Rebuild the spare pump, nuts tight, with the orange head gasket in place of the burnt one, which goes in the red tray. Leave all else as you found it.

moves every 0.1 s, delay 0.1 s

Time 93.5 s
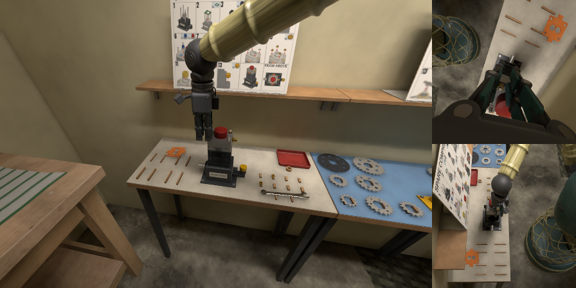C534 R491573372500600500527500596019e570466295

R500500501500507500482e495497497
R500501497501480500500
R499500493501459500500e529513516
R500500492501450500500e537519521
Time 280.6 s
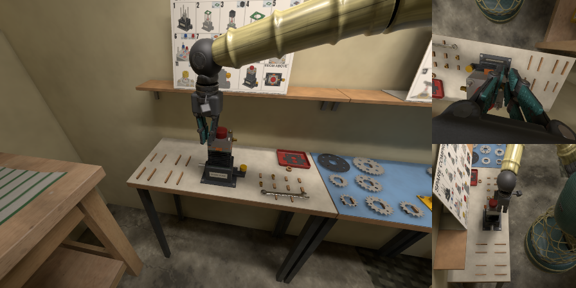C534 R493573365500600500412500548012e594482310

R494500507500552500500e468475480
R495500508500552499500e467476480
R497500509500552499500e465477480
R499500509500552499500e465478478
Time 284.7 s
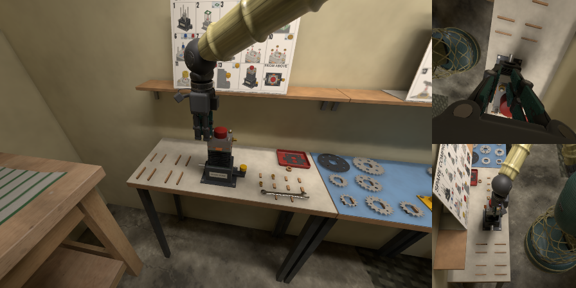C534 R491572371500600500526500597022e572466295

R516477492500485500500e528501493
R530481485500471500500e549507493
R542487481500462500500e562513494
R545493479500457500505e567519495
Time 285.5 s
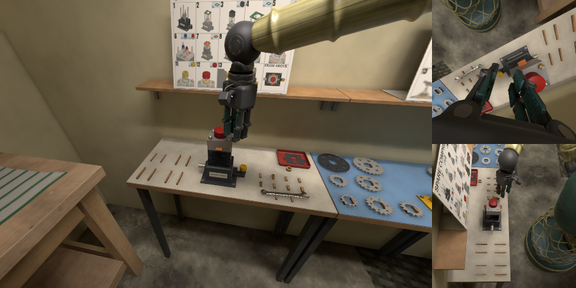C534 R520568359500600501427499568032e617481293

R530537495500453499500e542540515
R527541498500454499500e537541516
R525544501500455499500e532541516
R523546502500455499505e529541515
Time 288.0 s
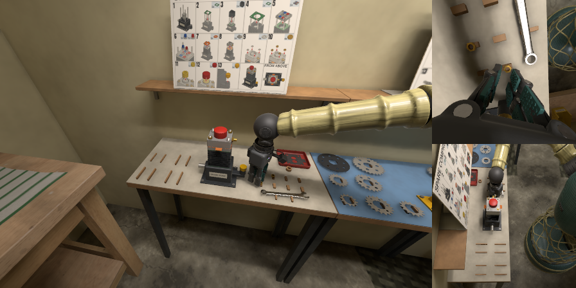C534 R541621365500600500435500424021e642524313

hold
hold
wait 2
R499490499
R500478499
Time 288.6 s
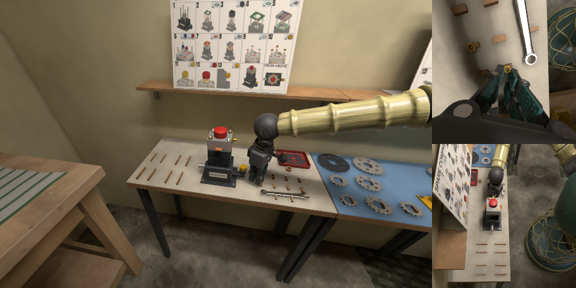C534 R541621365500600500435500424012e642523312

R507466498500498500500e508491484
R512458497500496500500e512492479
R507454500500494499500e506489484
R496452505500492499500e496485493
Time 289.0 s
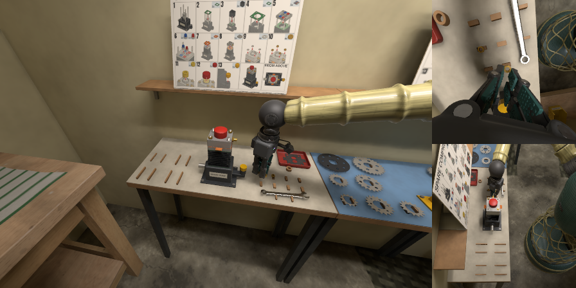C534 R544605364499600501438500422012e646519305

R486453510499492499500e486483502
R480454514499492500500e481482507
R477457515500492500500e477482510
R475458515500493500500e475482511
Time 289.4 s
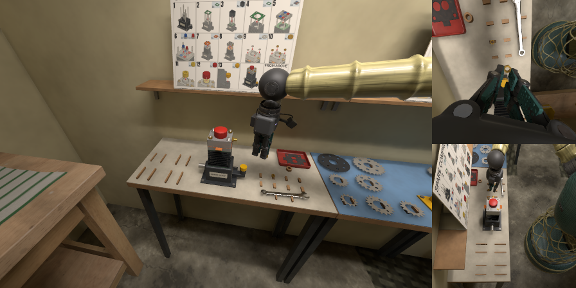C534 R538585369500600500448500415012e639511306

R472458515500493500500e473482512
R470460516500492500500e471483514
R467465516501492500500e468485516
R463470516501492500500e465487517
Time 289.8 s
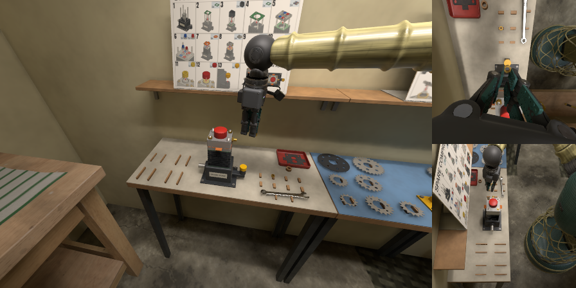C534 R526567376500600500458500409012e626504312

R458479514500491500500e462490520
R453489513500491500500e460493523
R451502511501492500500e460496523
R453511508501493500500e463500522
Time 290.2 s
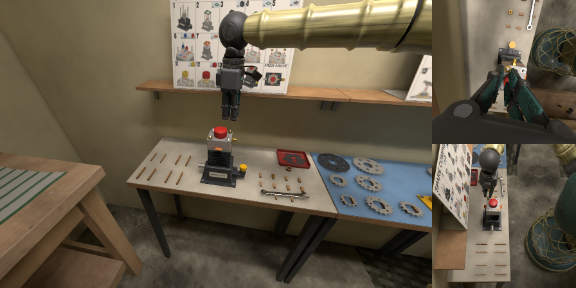C534 R508560382500600500470500405012e609500322

R463515505500495501500
R473515504500496501500
R486516502
R495514500
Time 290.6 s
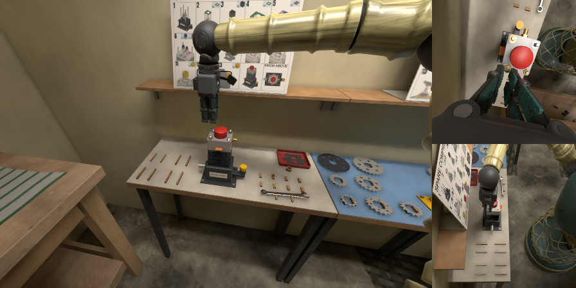C534 R493566384500600500477500403012e599502328

R500509499
hold
hold
hold
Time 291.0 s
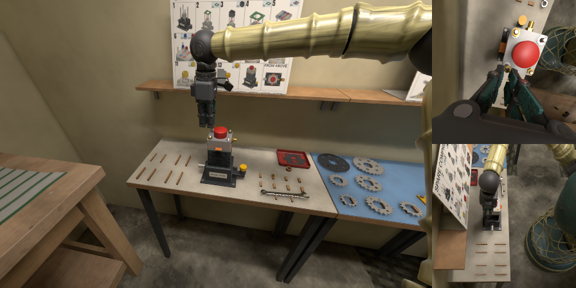C534 R493569384500600500477500403012e599502328

hold
R500502500
R500505500
R500506500e502505503
R500506500
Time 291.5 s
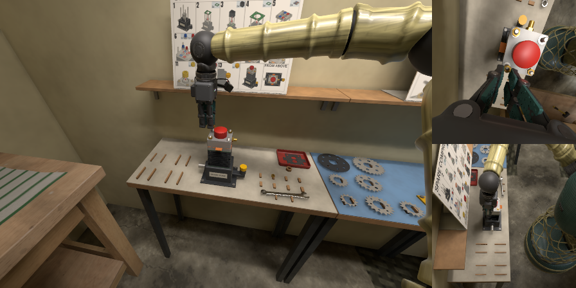C534 R493570384500600500477500403012e600503329

R500506500
R500505501500503500500
R501503503500517500500
R502502506500533500500e494488493
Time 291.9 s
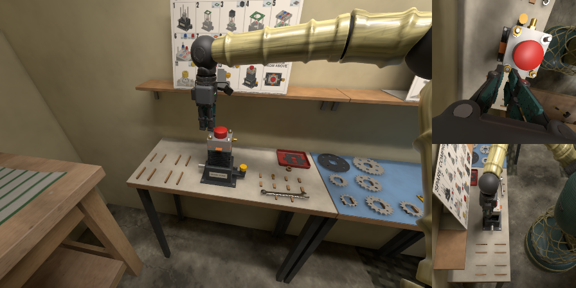C534 R493572385500600500472500404012e599502328

R504502507500541500500e493486491
R505502506500543500500e492484489
R505502505500542499500e492483488
R506502504500542499500e491482488
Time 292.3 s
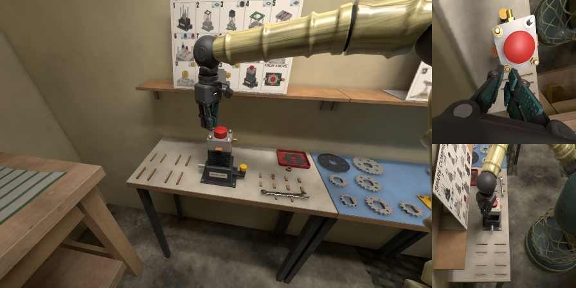C534 R495572387499600500423499436012e596496324

R507502503500543500500e492482487
R507502502500543500500e491481485
R507502501500542499500e489481484
R506502500500539499500e489482485
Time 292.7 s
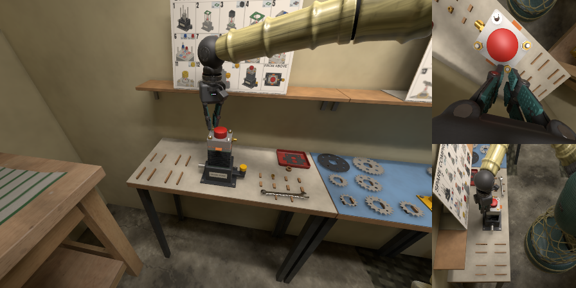C534 R498572389499600500400499495012e593488318

R504502500500524499500
R501502500500509499500
hold
hold
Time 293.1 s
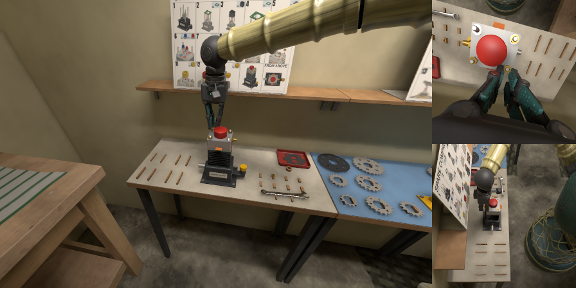C534 R500572388500600500403500525012e591485315

R499501500
R499501500501496500510
R496501500501478500507
R492501500501460500500e509518516
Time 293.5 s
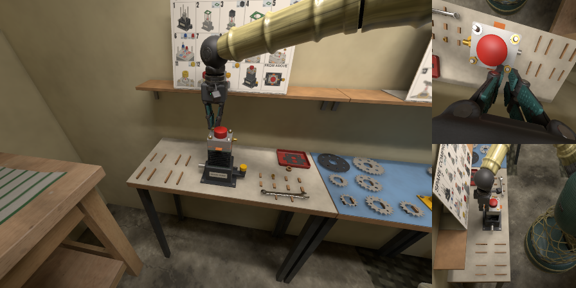C534 R499572388500600500401500511020e592486317

R491500500500451499500e511523520
R491500498500449500500e510523519
R491500495500449500500e510522516
R492500493501449500500e509521515
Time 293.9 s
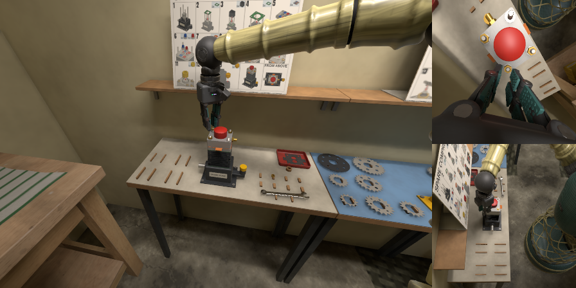C534 R495573387500600500420500440019e596496324

R494500493501450500500e509520513
R496500492500450500500e509520512
R497500491500449499500e510520512
R498500491500453500500e509518510
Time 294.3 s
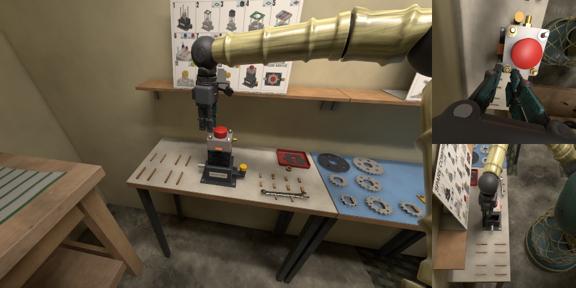C534 R493572384500600500484500401019e600505330

R499500494500470500500e506512506
R500500498500493500481
R501500504500520500500
R501500508500541500500e492484492
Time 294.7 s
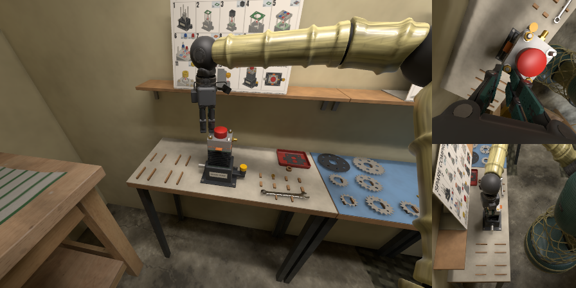C534 R493573383500600500497500400013e601506330

R502500509500550500500e490482491
R503500509499551500500e490480488
R505500508500551500500e490479487
R506500507500551499500e491479486
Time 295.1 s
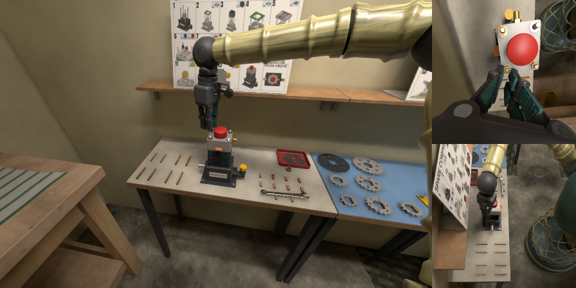C534 R494573387499600500429499429012e597498326

R507500505500551499500e490478484
R508499504500550500500e490478482
R509499502500550500500e489477481
R508499501500547499500e488478482
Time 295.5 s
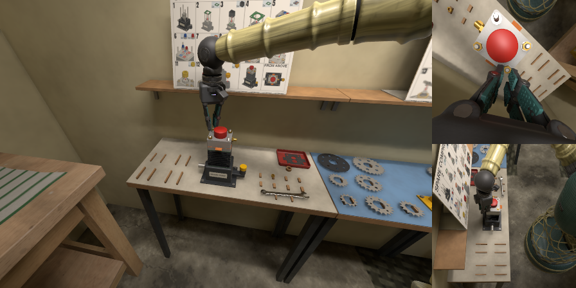C534 R498573388499600500400499499012e593489319

R505499500500529499500
R501499501500507499510
R496499501500481499506
R492499501501459500500e509518516
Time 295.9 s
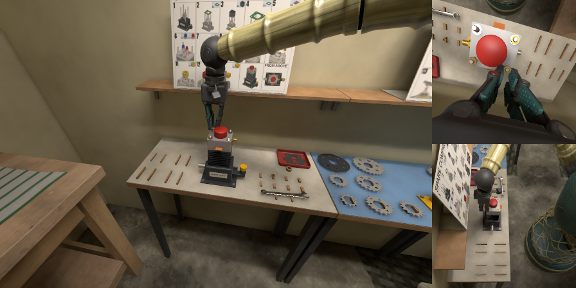C534 R499572388500600500401500512023e592487317

R491501499500450500500e512523519
R492501497500449500500e510523518
R491500495501449500500e509522516
R492500494501450500500e509521515
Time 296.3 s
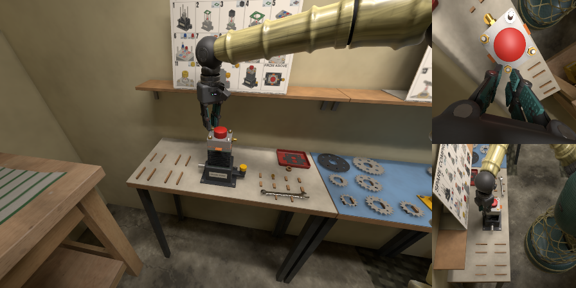C534 R495572387500600500420500440019e597496324

R494500493500449499500e509520514
R496500492500449499500e509520513
R497500491500450500500e510520511
R498500491500453500500e510519509
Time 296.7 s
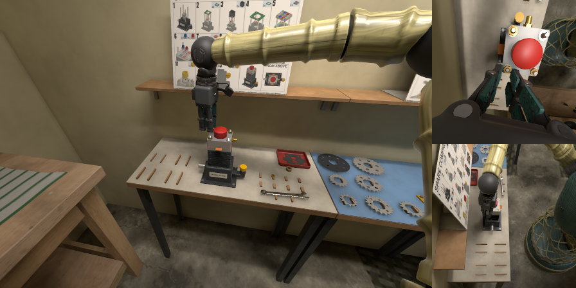C534 R493573384500600500484500401019e601505330

R499500494500471500500
R499501498500493500482
R500501503500520500500
R501500508500541500500e493485492
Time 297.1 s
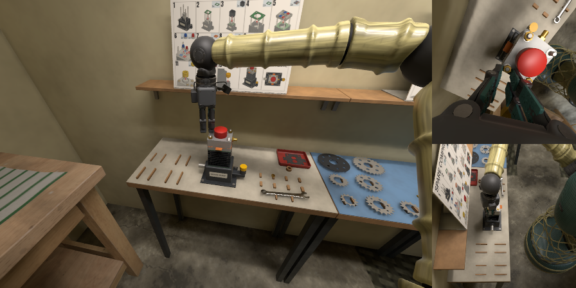C534 R493573383500600500497500400013e601506330

R502499509500550500500e492483491
R503499509500551500500e491480489
R505499508500551500500e491479486
R506499507500550500500e491479485
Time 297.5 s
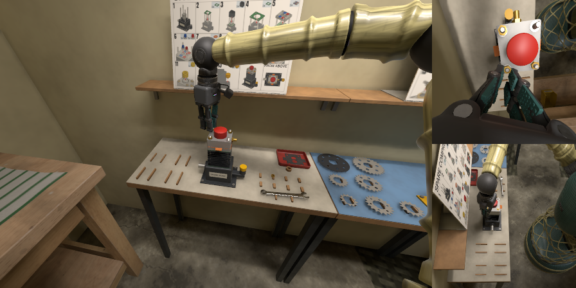C534 R494573387500600500429500430012e597499326

R508499505500550500500e490478484
R508499504500551499500e490477483
R509499502500551499500e489477482
R508499501500547499500e489478482
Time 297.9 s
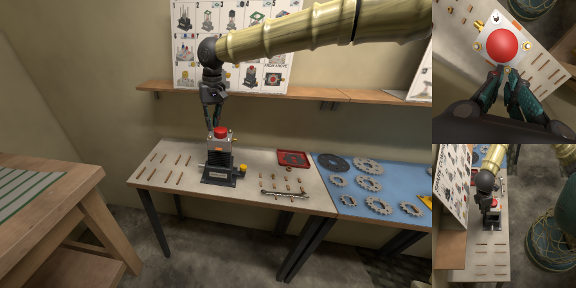C534 R498573388499600500400499499012e594489319

R505499500500529499500e491486488
R501499500500506500510e497496497
R496499501500480500506
R492499501500459499500e508518516
